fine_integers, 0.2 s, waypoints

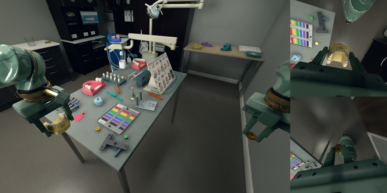R 363 -316 311, 0 0 -100, -77 -64 0, 23. L 363 309 310, 0 1 -100, -90 44 0, 67. Base. Head 3 37. Camera 123 5 623, 80 5 -60, 6 -100 0
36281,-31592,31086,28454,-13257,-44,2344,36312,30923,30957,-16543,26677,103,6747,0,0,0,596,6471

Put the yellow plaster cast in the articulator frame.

36388,-31599,31056,28451,-13256,-54,1550,36430,30914,30946,-16546,26687,121,6400,2603,-5525,1139,596,6471
